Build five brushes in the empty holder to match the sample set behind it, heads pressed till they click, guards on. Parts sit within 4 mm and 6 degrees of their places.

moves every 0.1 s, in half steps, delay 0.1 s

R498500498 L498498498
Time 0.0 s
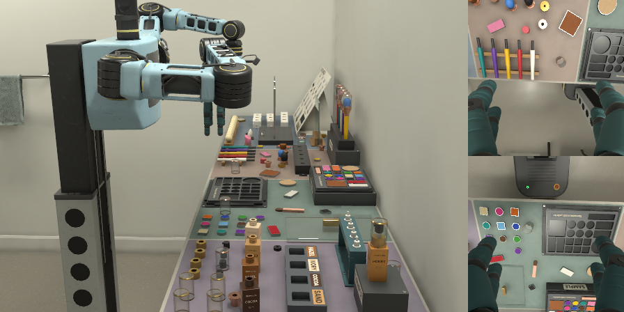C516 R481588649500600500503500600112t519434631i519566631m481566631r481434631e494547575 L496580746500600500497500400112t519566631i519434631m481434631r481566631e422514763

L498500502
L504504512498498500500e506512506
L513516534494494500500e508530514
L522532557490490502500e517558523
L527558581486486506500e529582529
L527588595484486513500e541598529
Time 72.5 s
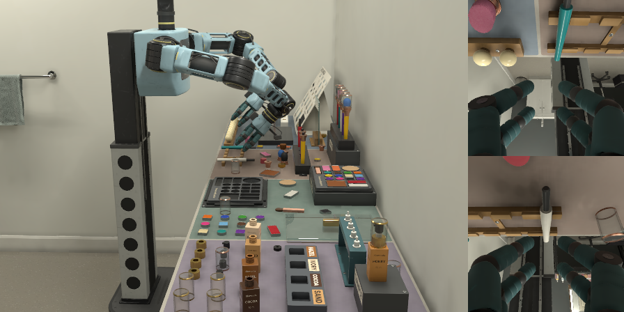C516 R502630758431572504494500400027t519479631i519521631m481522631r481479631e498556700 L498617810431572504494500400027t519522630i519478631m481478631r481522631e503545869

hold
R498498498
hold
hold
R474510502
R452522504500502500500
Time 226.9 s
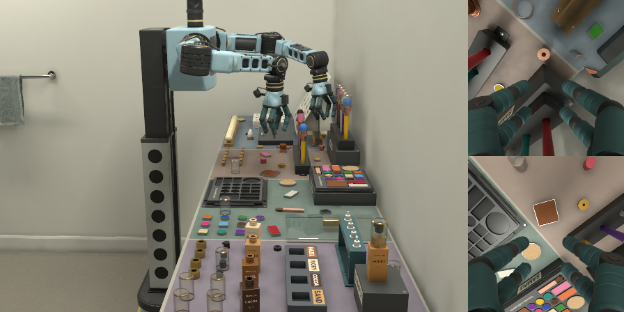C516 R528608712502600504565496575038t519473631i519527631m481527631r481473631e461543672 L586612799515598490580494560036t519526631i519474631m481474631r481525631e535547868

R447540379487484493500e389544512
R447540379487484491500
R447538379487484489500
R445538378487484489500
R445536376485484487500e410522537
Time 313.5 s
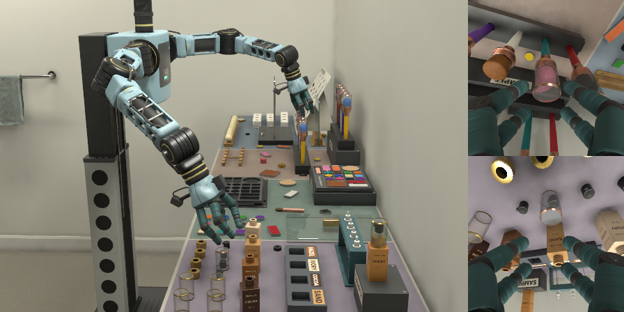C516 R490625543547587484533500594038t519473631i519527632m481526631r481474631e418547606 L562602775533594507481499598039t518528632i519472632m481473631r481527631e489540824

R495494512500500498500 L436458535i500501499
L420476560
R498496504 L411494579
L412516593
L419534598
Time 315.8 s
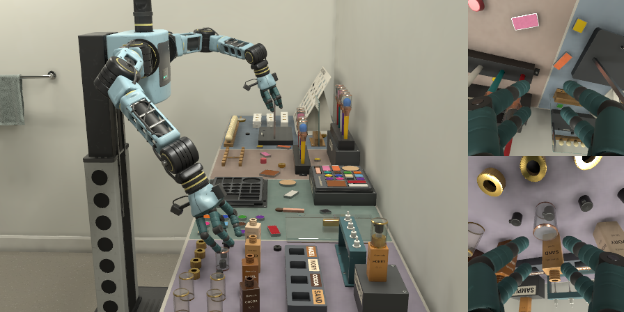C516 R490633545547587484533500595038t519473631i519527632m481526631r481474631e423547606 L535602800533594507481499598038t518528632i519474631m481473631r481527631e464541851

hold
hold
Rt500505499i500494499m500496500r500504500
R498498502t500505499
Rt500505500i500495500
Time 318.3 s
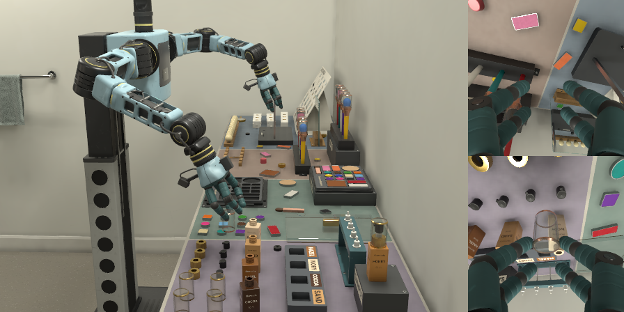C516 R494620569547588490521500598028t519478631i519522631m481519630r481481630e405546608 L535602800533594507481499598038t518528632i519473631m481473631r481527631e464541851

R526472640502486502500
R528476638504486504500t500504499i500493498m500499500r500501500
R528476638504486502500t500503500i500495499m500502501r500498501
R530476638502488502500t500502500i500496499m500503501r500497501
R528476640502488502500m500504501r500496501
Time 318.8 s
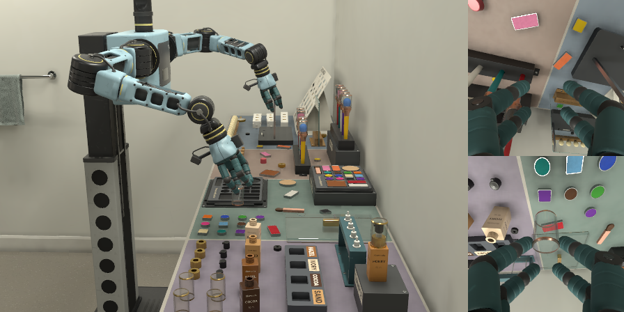C516 R501614598547588495512499599027t519478631i519522631m481516630r481484630e401544609 L535602801533594507481499598038t518528632i519473631m481473631r481527631e464541851

R530478640502488502500i500497499
R530478638502488502500t500502499
R532478636502488502500m500502500r500498500
R532476636502488502500i500497499
R532476636502490502500
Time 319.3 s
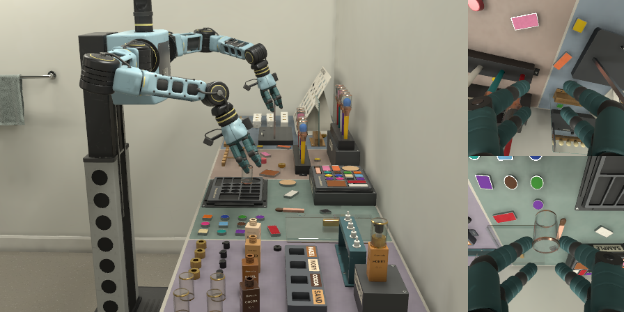C516 R508609627546589499504499600028t519478631i519522631m481520630r481481631e409543607 L535602801533594507481499598038t518528632i519473631m481473631r481527631e464541851

R534476636502490502500t500503500i500495499m500499500r500501500
R534476634502490500500t500505499i500492498m500495499r500505499
R536478634500490500500t500506499i500490498m500494499r500506499e615498510
R536478634500488500500t500504499i500492498m500496499r500504499e622492519
R538476634500488500500t500503499i500494498m500500499r500500499
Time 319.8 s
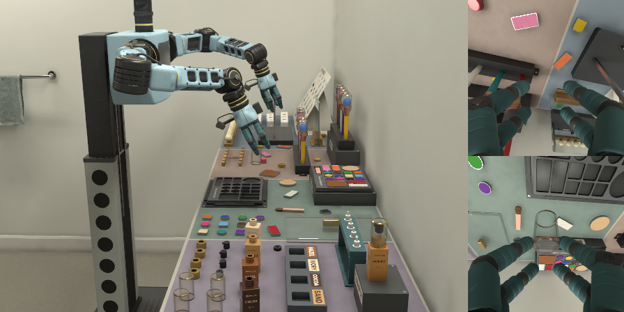C516 R515604657544590502497499600027t519478631i519522631m481516630r481484630e430544607 L535602801533594507481499598038t518528632i519473631m481473631r481527631e464540851

R538478632500488498500i500495498m500502500r500498500
R538478634500490498500t500502500i500496499m500503501r500497501
R540478631500490498500i500497499m500503501r500497501
R542478633500490498500t500502500m500503501r500497501e614488578
R542478631500488498500e607484589
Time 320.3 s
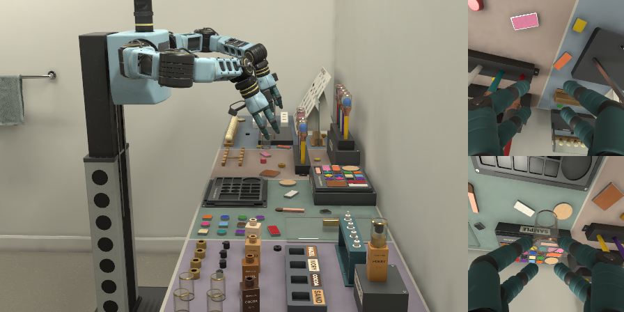C516 R524600685544589505489500599028t519478631i519522631m481518630r481482630e457542616 L535602801533594507481499598038t518528632i519473631m481473631r481527631e464540851

R544478631500488498500t500502499
R545478629500488496500i500497499
R547480629502488496500m500501500r500499500
R549480629502488496500
R551480627502488496500t500503500i500495500m500499500r500501500
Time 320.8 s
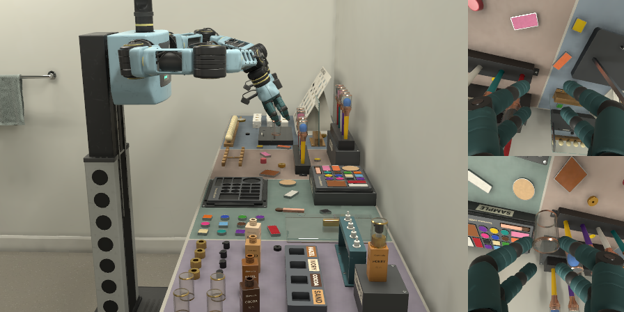C516 R535595714545589508481501598028t519478631i519522631m481520630r481480631e478540637 L535602801533594507481499598038t518528632i519473631m481473631r481527631e464541851

R553482624500488494500t500504499i500493498m500497499r500504499
R555482624501488492500t500505499i500492498m500495499r500505499e537496620
R557482622501488492500t500504499i500493498m500497499r500503499
R556482612501488492500t500503499i500495499m500499500r500499500
R551482597501488492500t500502499i500496499m500502500
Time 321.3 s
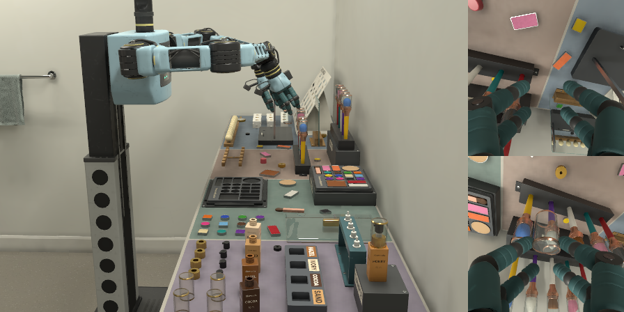C516 R547592742547588512473502596027t519478631i519522631m481517630r481484630e488539663 L535602801533594507481499598038t518528632i519473631m481473631r481527631e464541852

R537488569m500503501r500497501
R521492537t500502500i500497499
hold
Ri500496499
hold
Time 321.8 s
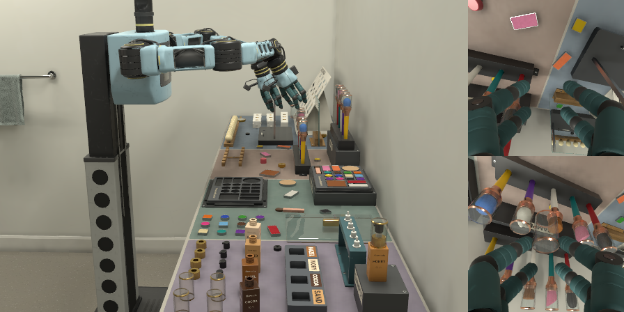C516 R553590754548586514469502595028t519478631i519522631m481519631r481481631e489540679 L535602801533594507481499598038t518528632i519473631m481473631r481527631e464541851

Ri500497499
Rm500501500r500499500
hold
R498500496t500502499
R499500492m500501500r500499500
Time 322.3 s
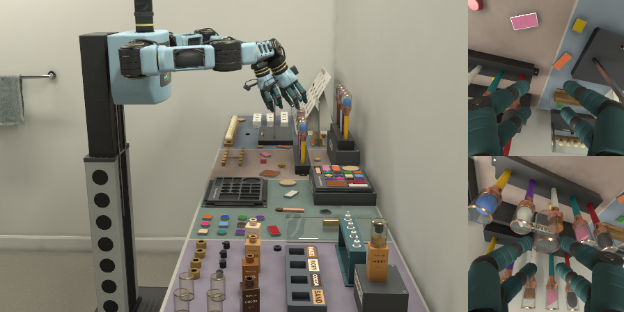C516 R553590754549586514468502595028t519478631i519522631m481520631r481480631e489540679 L535602801533594507481499598038t518528632i519473631m481473631r481527631e464541851

hold
hold
Rt500503499i500494499m500497499r500503499
Rt500505499i500492498m500495499r500505499
Ri500491498m500494499r500506499
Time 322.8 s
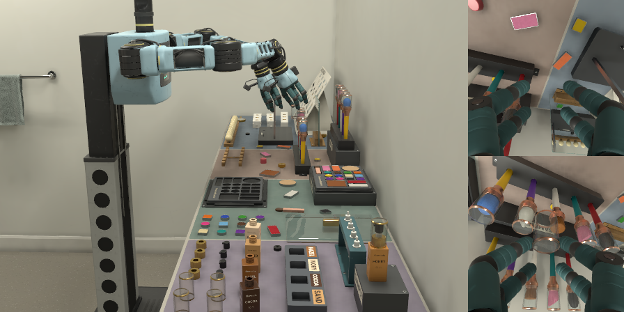C516 R554590753549586514468502595028t519478631i519522631m481520630r481481630e489540678 L535602801533594507481499598038t518528632i519473631m481473631r481527631e464541851

R496498498i500493498m500497499r500503499
R490492503500492500500t500503499i500494499m500501500r500499500
R483482509502482502500i500496499
R477478516502472502500t500502500m500503501r500497501
R471480518500466502500i500496499m500503501r500497501
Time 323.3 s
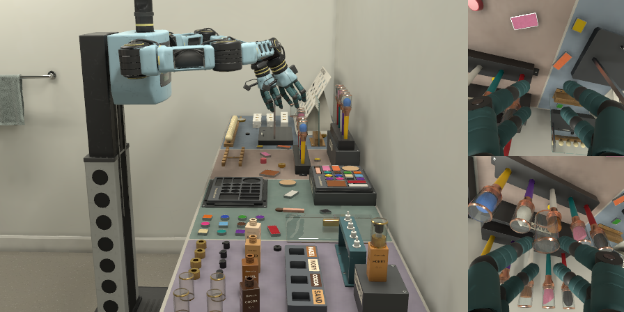C516 R552588755547586519461501592028t519478631i519522631m481517630r481483630e489540677 L535602801533594507481499598038t518528632i519473631m481473631r481527631e464541851

R477490518500462502500t500501500i500497499
R485502515500460500500
R495512512502464500500e502512500
R503518514502470500500m500501500r500499500
R505514510502480500500
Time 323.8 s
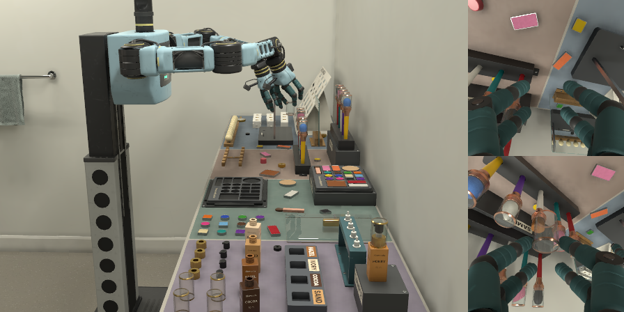C516 R549588758540587530439501579028t519478631i519522631m481519631r481481631e489541675 L535602801533594507481499598038t518528632i519473631m481473631r481527631e464541851

Rm500501500r500499500
R498502500
Rt500502499
Rt500503499i500496499m500499500r500501500
Ri500495499m500498499r500502499
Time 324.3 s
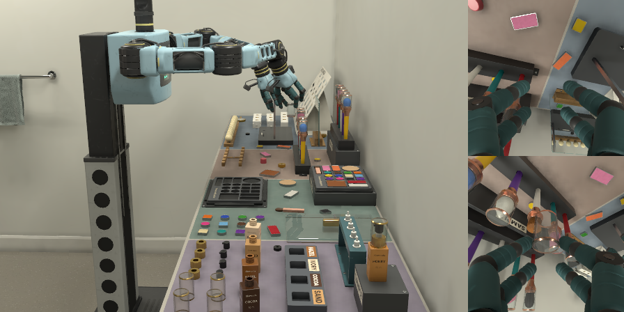C516 R550590760538586533434501575028t519478631i519522631m481520631r481480631e489542676 L535602801533594507481499598038t518528632i519473631m481473631r481527631e464540851

R504500500t500505499i500492498m500495499r500505499
R526500504498500500500
R547502509i500493498
R553504510498500500500t500503499i500494499m500501500r500499500
R545508509i500495499
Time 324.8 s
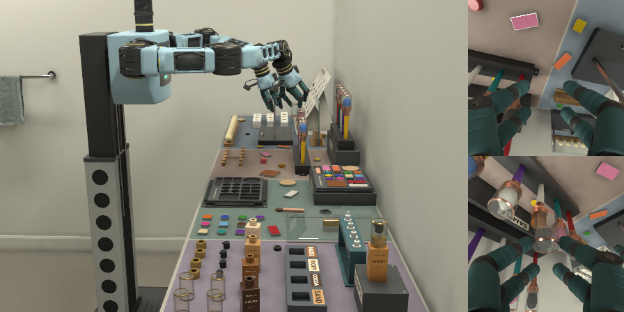C516 R556591761537587532434501575027t519478631i519522631m481516630r481484630e489543682 L535602801533594507481499598038t518528632i519473631m481473631r481527631e464540851

R526516502t500502500i500496500m500503501r500497501
R510522499
R500524498t500501500i500497499m500502501r500498501
R498524496
R498524496m500502500r500498500
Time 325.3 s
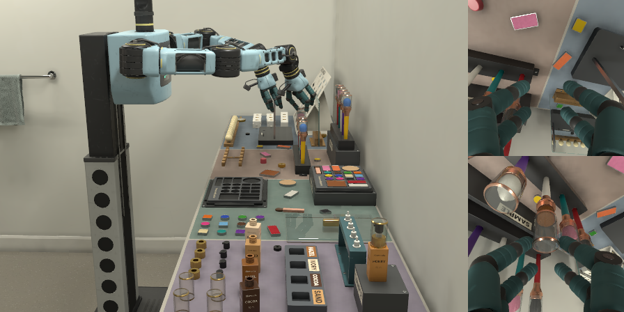C516 R560595762538587532434501575028t519478631i519522632m481519631r481481631e488545687 L535602801533594507481499598038t518528632i519473631m481473631r481527631e464540851

R498526496
R496530498
R496528498t500501500i500498500
R496520498i500499500m500499500r500501500
Rt500498500i500502500m500501500r500499500
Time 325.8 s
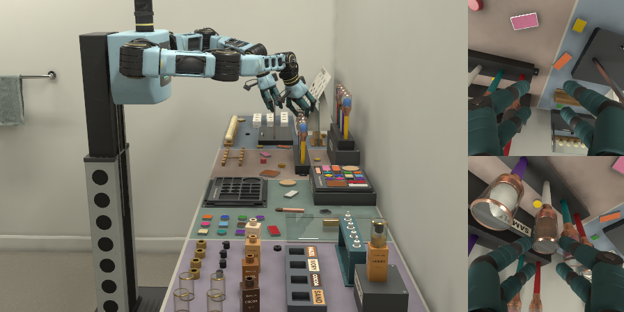C516 R560601762538587532434501575028t519478631i519522631m481520631r481480631e488548687 L535602801533594507481499598038t518528632i519473631m481473631r481527631e464540851

Rt500496500i500504500m500503500r500497500
Rt500495500i500505500m500505500r500495500
Rt500497500m500506500r500494500
hold
hold
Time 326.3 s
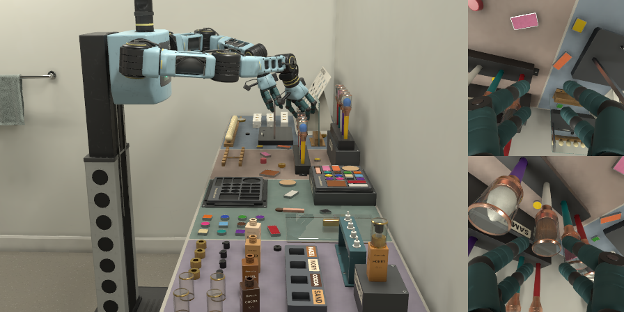C516 R560602762538587532434501575038t519473631i519527631m481525631r481475631e487549687 L535602801533594507481499598038t518528632i519473631m481473631r481527631e464540851

hold
hold
hold
hold
hold
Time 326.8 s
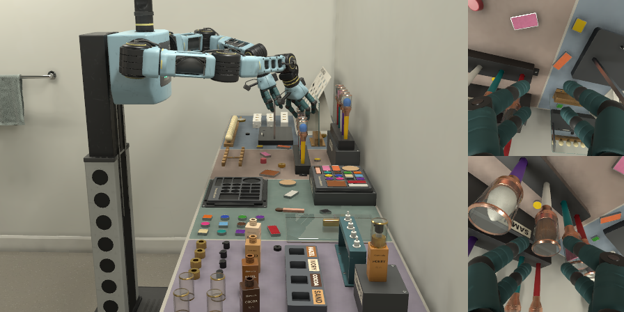C516 R560602762538587532434501575038t519473631i519528631m481527631r481473631e488549687 L535602801533594507481499598038t518528632i519473631m481473631r481527631e464540851

R496498496
hold
hold
R487476491t500498500i500502500m500503501r500497501 L466488500t500502499i500497500m500497500r500503500
R479452483t500496500i500504500m500504501r500495501e508474469 L434478503t500503499i500495500m500496500r500504500
R477420482e510456469 L414470504r500504500
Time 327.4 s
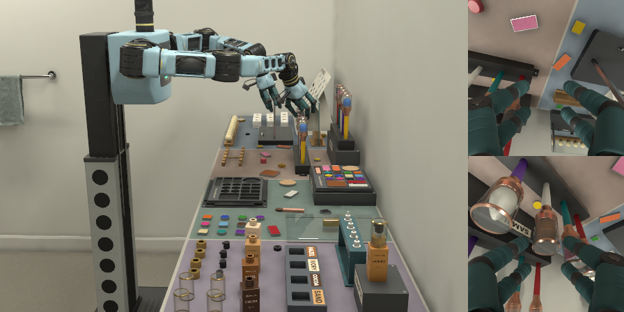C516 R560600761538587532434501575040t519472631i519528631m481528631r481472631e488549686 L533601801533594507481499598040t518528631i519472631m481472631r481528631e463540852

R481402485m500503500r500497500 L418470504t500502500
R494388496 L444480502
R507386508
R515396513 L492498499
R515416511
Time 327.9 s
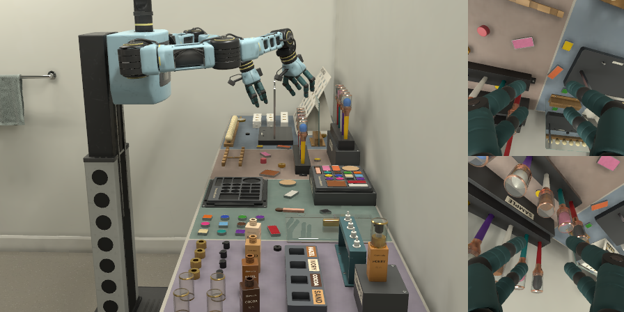C516 R558578760538587532434501575046t519469631i519531631m481531631r481469631e488539683 L520597802534594507481499598046t518531631i519469631m481470631r481531631e453541857

R506446506
R500472500500500500500
hold
hold
hold
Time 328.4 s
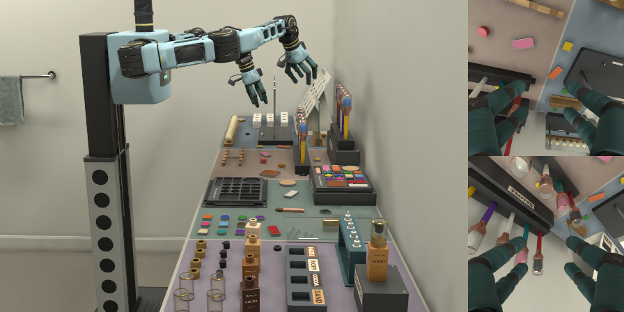C516 R560569762537587532434501575046t519469631i519531631m481531631r481469631e487533689 L520597802533594507481499598046t518531631i519469631m481470631r481531631e453541857

hold
hold
L496498498
L496498496
L496498494
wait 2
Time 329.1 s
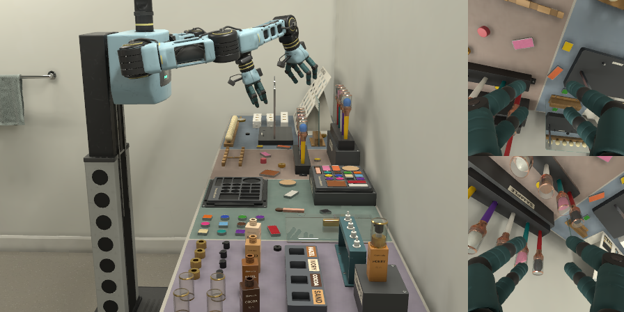C516 R560569762537587532434501575046t519469631i519531631m481531631r481469631e487533689 L520597802533594507481499598046t518531631i519469631m481470631r481531631e453541857

L498498498
hold
R496498498
hold
hold
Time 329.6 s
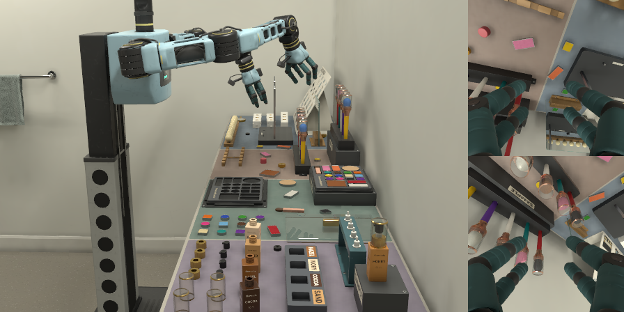C516 R560569762537587532434501575046t519469631i519531631m481531631r481469631e487533689 L520597802533594507481499598046t518531631i519469631m481470631r481531631e453541857

hold
hold
hold
hold
hold
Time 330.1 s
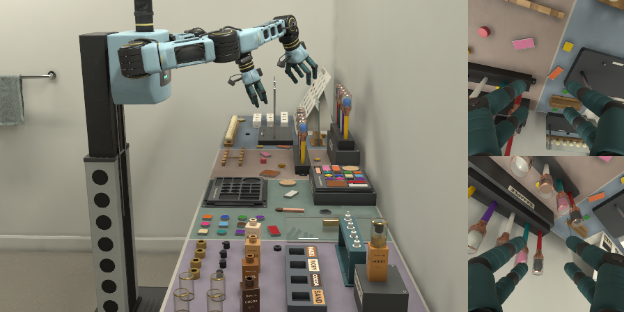C516 R560569762537587532434501575046t519469631i519531631m481531631r481469631e487533689 L520597802533594507481499598046t518531631i519469631m481470631r481531631e453541857

done
